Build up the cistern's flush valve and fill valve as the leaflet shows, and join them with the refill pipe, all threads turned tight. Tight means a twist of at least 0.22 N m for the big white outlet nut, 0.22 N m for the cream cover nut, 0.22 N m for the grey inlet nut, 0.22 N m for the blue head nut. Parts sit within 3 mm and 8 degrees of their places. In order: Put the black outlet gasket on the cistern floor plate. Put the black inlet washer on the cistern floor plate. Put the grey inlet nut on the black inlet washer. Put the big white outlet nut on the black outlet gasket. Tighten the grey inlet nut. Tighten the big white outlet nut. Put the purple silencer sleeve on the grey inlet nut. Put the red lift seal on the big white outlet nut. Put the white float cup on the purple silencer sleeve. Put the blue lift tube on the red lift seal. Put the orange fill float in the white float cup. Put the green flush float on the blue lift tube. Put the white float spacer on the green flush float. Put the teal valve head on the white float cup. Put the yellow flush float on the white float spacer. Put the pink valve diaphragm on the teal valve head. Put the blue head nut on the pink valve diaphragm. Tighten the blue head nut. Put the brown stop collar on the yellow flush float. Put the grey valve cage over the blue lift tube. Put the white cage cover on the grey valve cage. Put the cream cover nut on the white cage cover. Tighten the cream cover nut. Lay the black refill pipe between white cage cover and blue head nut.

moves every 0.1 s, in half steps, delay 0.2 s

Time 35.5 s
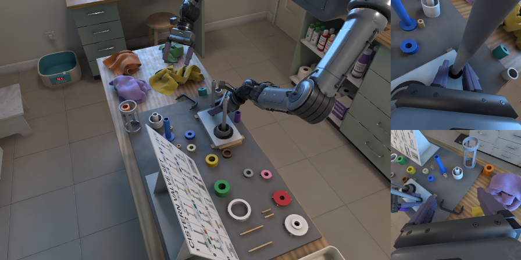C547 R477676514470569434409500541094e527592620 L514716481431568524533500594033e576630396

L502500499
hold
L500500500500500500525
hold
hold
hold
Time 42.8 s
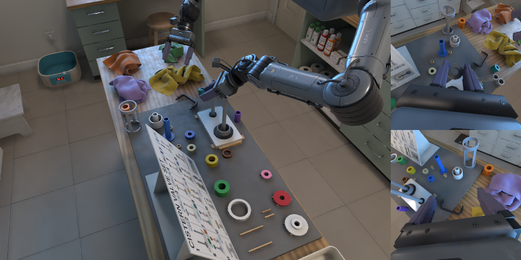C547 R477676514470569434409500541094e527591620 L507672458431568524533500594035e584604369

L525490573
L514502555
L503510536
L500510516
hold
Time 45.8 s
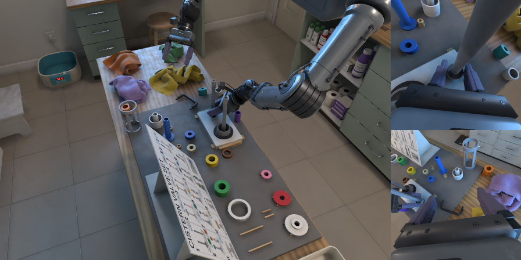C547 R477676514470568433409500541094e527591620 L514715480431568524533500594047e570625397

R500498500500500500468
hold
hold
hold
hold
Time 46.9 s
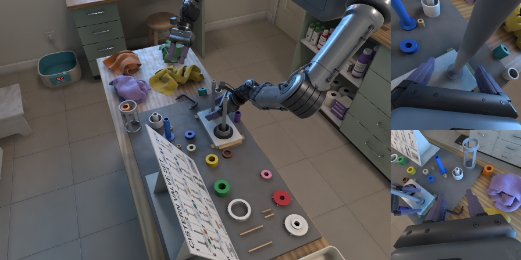C547 R476676514470568433409500541047e527591620 L515715480431568524533500594094e570625396

L583466483e565514461
L589474481e583526467
R502504496500498500500 L582482474500496500500e582526474
R504506491500492500500 L568490462500490500500
R506508483500484500500 L553496440500482500500
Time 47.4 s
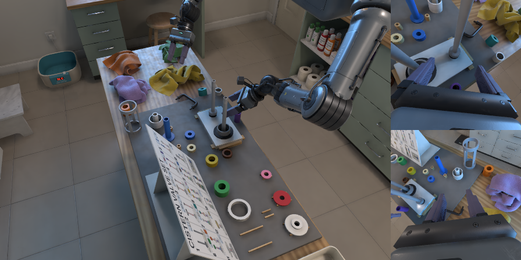C547 R477676514470568433409500541047e527591620 L533706476431568524533500594094e586628386

R506512475500478500500 L544500418500474500500e576504475
R512518469500472500500 L539504402498470501500e581498472
R518522464500468500500 L532508394498466501500e562490475
R517522462500466500500 L518508391501464502500e546484475
R517524462500464500500 L513510390501464502500e539480476
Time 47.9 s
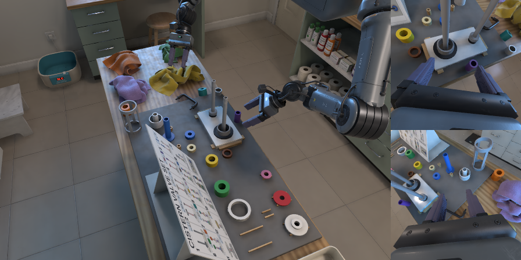C547 R479679509482568429403500525047e523594616 L549705457428569511515500599094e605629379

R521526462500464500500 L510510389498462501500e533480480
R522526463500464500500 L508510388499458498500e526484485
R526526466500464500500 L501508390500454500500e518488487
R530526468500464500500 L494508389498450501500e510494494
R534528470502464499500 L489508397500446500500e500498500
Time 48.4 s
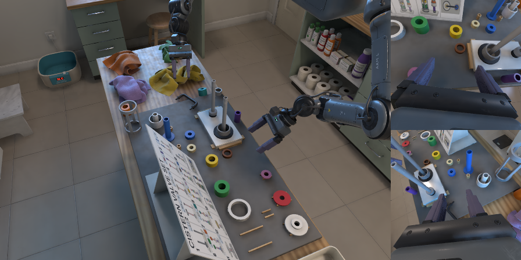C547 R484686498507568427400500491047e515600605 L553707426429569484478500598094e616624372

R535528472501464502500 L485506404500444500500
R537526476500464500500 L478504413499444498500
R538526482502464499500 L475504424499446498500
R539524484500466500500 L469502432500446500500e472512512
R541524487500466500500 L466500439500444500500
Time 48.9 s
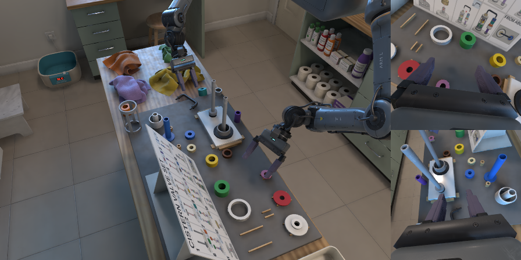C547 R494694490532568434410500457047e507604590 L549709397446568451432500574094e616624372

R540524490500466500500 L464500440500444500500
R539524491500468500500 L465502442500446500500
R539526491500472500500 L467502445500448500500
R532524488500480500500e491504454 L469506449500454500500
R523520488501488502500e491498466 L476512456500464500500
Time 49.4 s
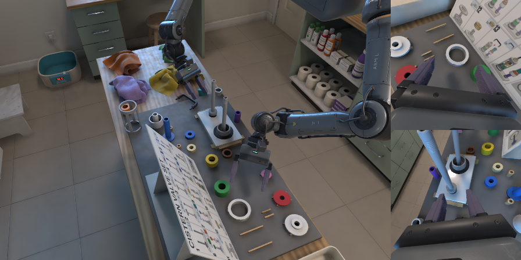C547 R505701487551568448429500430047e502606575 L540710380479568430404500529094e611630378

R515516491e494498478 L486516469500476500500
R510510494e497498490 L494514483500488500500
Re498500497
L499502498
hold
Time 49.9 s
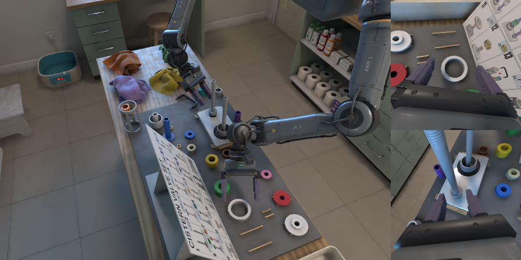C547 R511706484556568453436500423047e500606567 L535713369501568427400500499094e606638388

hold
L500512496
L498524489
L499532487
L500536484
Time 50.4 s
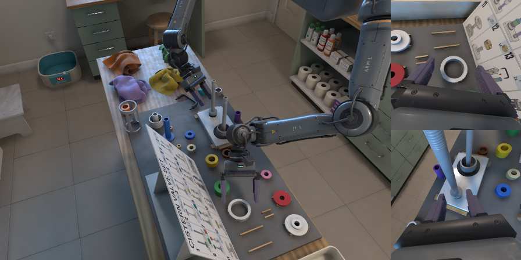C547 R511706484556568453436499423047e500606567 L534714368501568427400500499094e607639389

L499532487
L499524491
L500512496
hold
hold
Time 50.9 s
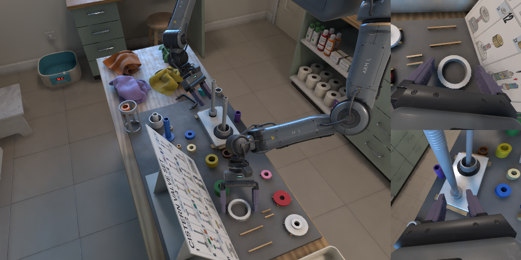C547 R511706484556568453436500423047e500606567 L534723365501568427400500499094e608643396

hold
L500500500500500500472
hold
hold
hold
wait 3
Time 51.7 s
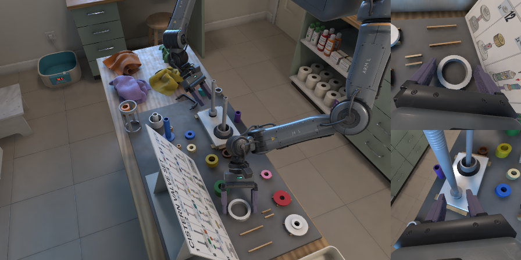C547 R511706484556568453436500423047e500606567 L534723365501568427400500499080e608643396

hold
L500496500
L501480502
L499460505500502500500
L495440522500510500500
L492428542500518500500
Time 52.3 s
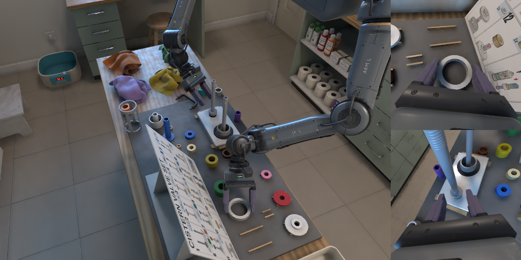C547 R511706484556568453436500423047e500606567 L534721365501568427400500499074e608643394

L493426558499524498500
L492426565499528498500
L491426571500528500500
L491428575500530500500e445426456
L492430580501530497500e441430468
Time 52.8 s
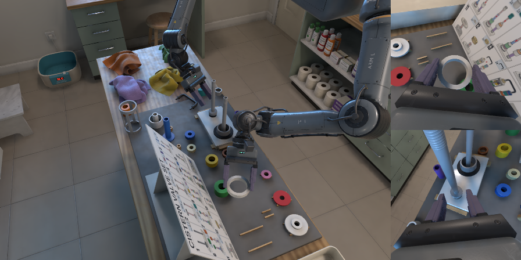C547 R511706484556568453436500423047e500606567 L532702378487568428402500518074e604629378

L490434581501530497500
L490438585500530500500
L490442588500530500500
L487444592500532500500e442462509
L488450596500532500500
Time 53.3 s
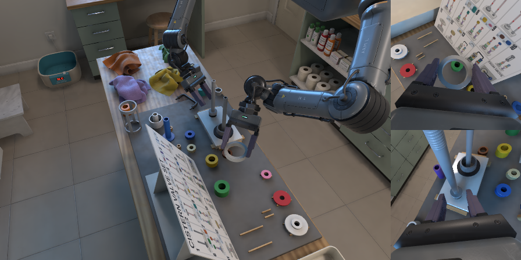C547 R511706484556568453436500423047e500606567 L530683400467568435411500545074e589610370

L486456597500534500500e457486519
L486460602500536500500
L486470604500540500500
L486480604500542500500
L489492598502538499500
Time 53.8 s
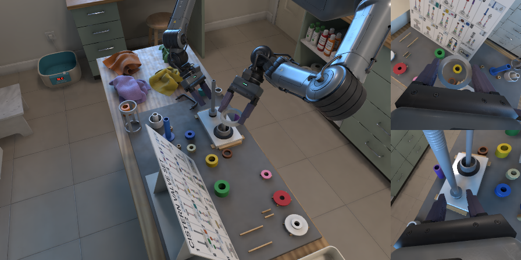C547 R511706484556568453436500423047e500606567 L527670426448568448430500571074e575604374

L490502585502532499500e463508536
L493512562501520502500e468508533
R500500500 L495514538501510502500e482510525
L499510517e493508511
hold
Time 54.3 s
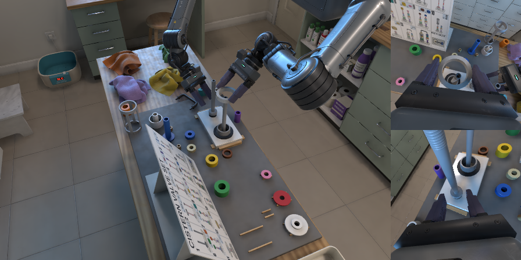C547 R511706484556568453436500423047e500606567 L524668451434568467455500589074e565605384

hold
hold
R504508495 L499510498
R513514490 L499524498
R520522486 L502544499
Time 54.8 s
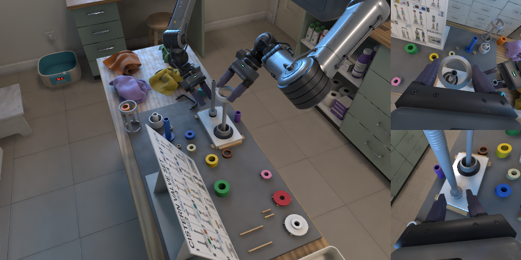C547 R511706484556568453436499423047e500606567 L524670453434568469457500590074e564606385

R520526483 L500560500
R522526482 L500574500
R519524484e501510474 L501580502
R513520490502500499500e500502477 L501582502
R509512492 L500582500
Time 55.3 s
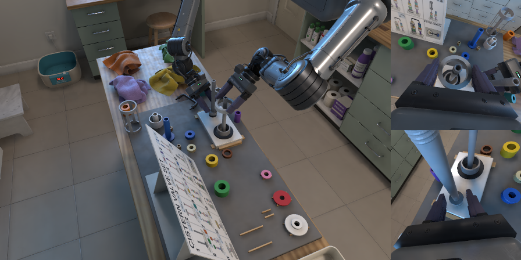C547 R516713479556568453436500423047e502611563 L524686453434568468457500590074e563610389

R505506497500500500500 L502580499
L503576501
L500560500
L500544500
L500534500
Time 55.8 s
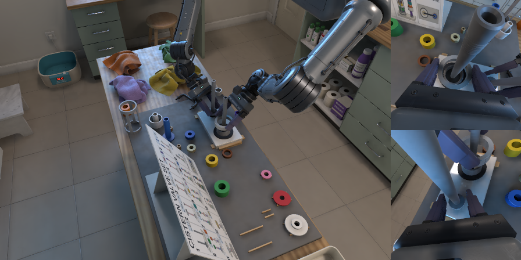C547 R518715478557568454436500423047e502611560 L524708453434568468457500590074e565619396

L501526502
L500514500
hold
hold
R500502500500500500479
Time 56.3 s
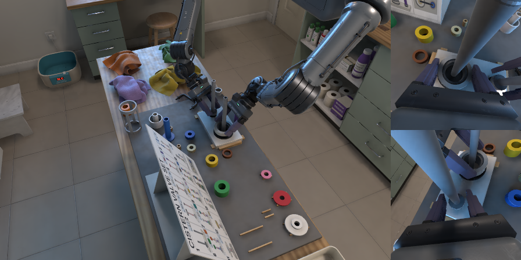C547 R518715478556568454436500423047e502611560 L524714453434568468457500590074e566624399

hold
hold
hold
hold
hold
hold
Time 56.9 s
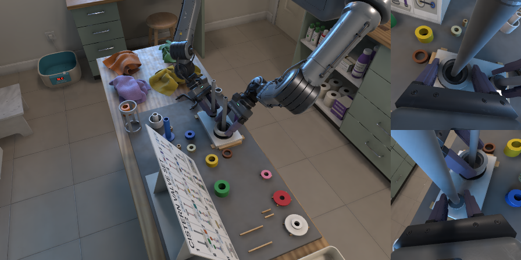C547 R518715478557568454436500423036e502611559 L524714453434568468457500590074e566624399

hold
R499500498500512500500 L500502500500512500500
R498500497500532500500 L499502503500532500500e481470488
R498500497500548500500 L498502504500550500500
R497500495500558500500 L499502505499560498500e487460471
R495500496500564500500 L500502504499562498500e523480449
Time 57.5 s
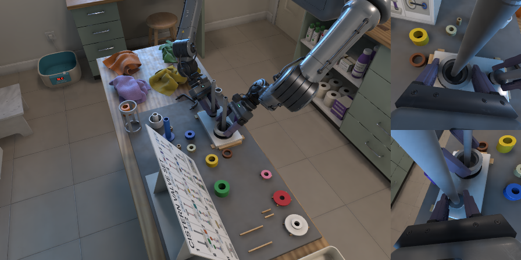C547 R518715478548568445425500434035e503613565 L524715453429568480472500596074e564620398

R495500496498572501500 L500502504500572500500e545482431
R493500497497582499500 L501502506500584500500e557472419
R492500495499590498500 L504500507500592500500e557466424
R492500498500592500500 L506500506500594500500e547466442
R492498498498592501500 L508500505499592498500e529474464
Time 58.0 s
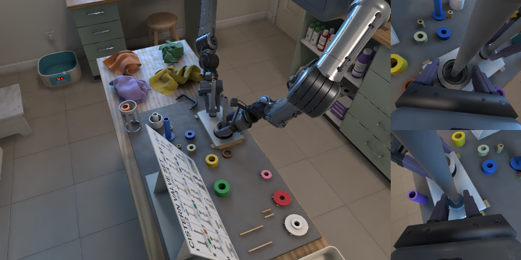C547 R516715477500568427400500499035e517621588 L524715455433568530542500591074e570612384

R490498499497592499500 L507500503499592498490e510484485
R491498501497590499500 L507500500500592500500e487494505
R491498501498590501500 L508500498500588500500e455492530
R495500503498580501500 L508500498500578500500
R495500503497562499500 L505500497500562500500
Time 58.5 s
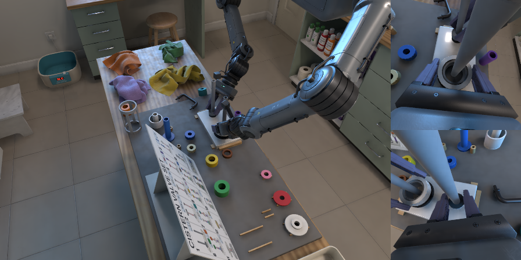C547 R514715478443568454436499577035e536639585 L526715457482568571597500524074e574606376

R497500502497540499500 L502500496500540500500
R498500501500518500500 L500500496498518501500
hold
hold
hold
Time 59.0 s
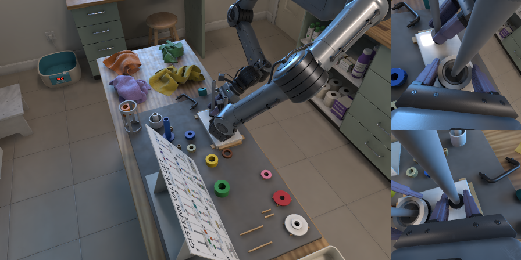C547 R514715479430568481474500596035e548650564 L527715457512568572599500483074e561603387

hold
R499500498500498500512 L498500497500498500514
hold
hold
L499498498498500501500
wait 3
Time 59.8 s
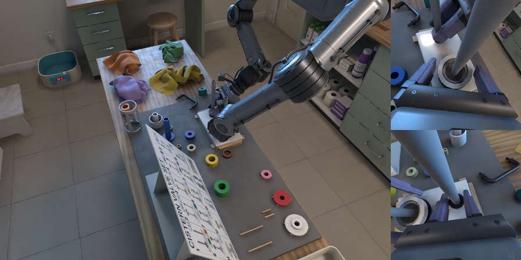C547 R514715479430569481473500596042e548650565 L527715456512568572599500484088e561602387

L500500500
R499498498498480501500e461482528 L498502501500480500500
R499498494498446501500 L496500500500446500500
R500500496501420502500e423432609 L494498501500420500500
R509502495502408499500 L493498500500410500500
R511500496501404497500 L491500496501406502500
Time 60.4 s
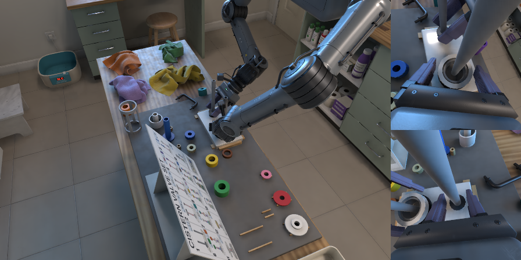C547 R513715478434568467455500589047e541646573 L526715456498569573600500503088e567604381

R510500497499404498500 L490498495501404502500
R512502500501404497500 L493498492500406500500
R510500501501404497500 L493498492501406502500e547566528
R507500503501404497500 L493498492499404503500e528578551
R508500505501402497500 L496500493498404501500e515588575
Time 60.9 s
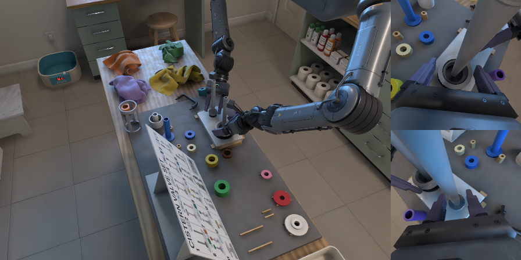C547 R516715477483568429402499522047e521625589 L524715455442569544561500579088e591617373

R509498504501404497500 L500502493500406500500e498588597
R507498503502408499500 L502500492500410500500
R502498503502420499500 L504500495498420501500e452558622
R499496503502454499500 L504502500498452501500
R498498501500484500500
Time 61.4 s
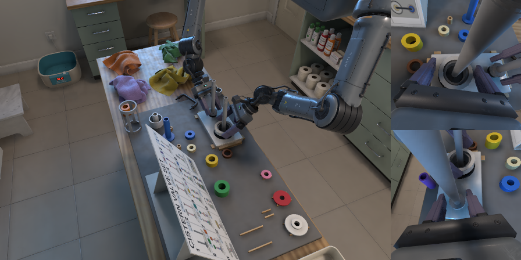C547 R518716478546568443422500437047e504613569 L524714453429569483476500597088e594639394

L501500502
hold
hold
R500500500
L498500501
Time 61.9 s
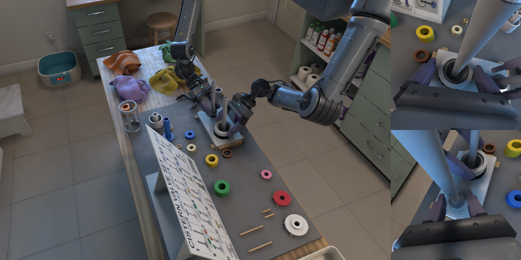C547 R518715478557568454437500423047e501610559 L524714453434568468457500590088e588642405

hold
hold
hold
R500500500500500500479 L500500500500500500478
hold
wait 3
